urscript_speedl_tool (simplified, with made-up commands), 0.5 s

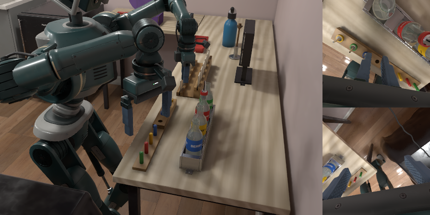R -24 429 692, 0 100 0, -71 0 -71, 110. L 105 567 1240, 1 100 0, 16 0 -99, 20. Base. Camera 773, 1 49 87, 100 -2 0

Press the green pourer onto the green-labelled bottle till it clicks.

right: speedl(in_tool([0.000, 0.000, 0.000, 0.00, 0.00, 0.00]), a=5)
right: rq_move(0)
left: speedl(in_tool([-0.082, -0.124, 0.143, 0.00, 0.00, 0.00]), a=5)
left: rq_move(208)
set_base([0.000, 0.000, 0.000])
